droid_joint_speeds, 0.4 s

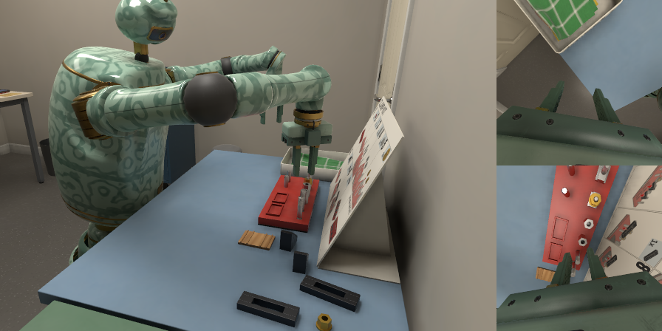R joints 121 35 -100 88 -112 107 -88, 585 -186 117, 0 1 -100, 96 27 0, 29. L joints 116 50 -86 107 142 -122 36, 514 236 144, 0 -1 -100, -90 -44 0, 55. Torso joints 185. Base. Camera 467 -986 430, -2 93 -36, 100 3 2

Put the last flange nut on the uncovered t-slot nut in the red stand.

[0.11, 0.51, -0.11, 0.24, -0.03, 0.03, -0.30, 0.74, 0.00, 0.00, 0.00, 0.00, 0.00, 0.00, 0.00, 0.50, 0.000, 0.000, 0.000, 0.000]
